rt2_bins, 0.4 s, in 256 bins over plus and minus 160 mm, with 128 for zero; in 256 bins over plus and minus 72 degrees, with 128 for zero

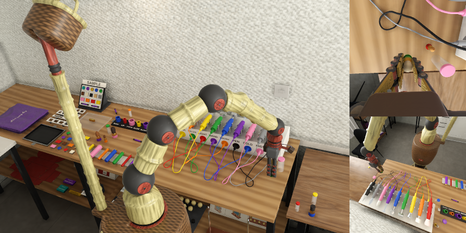R 570 -399 73, 0 -1 -100, 100 2 0, 20. Base. Camera -702 -671 1319, 70 44 -57, 46 -88 -11

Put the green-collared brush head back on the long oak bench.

0 132 149 104 128 128 128 220 128 128 128
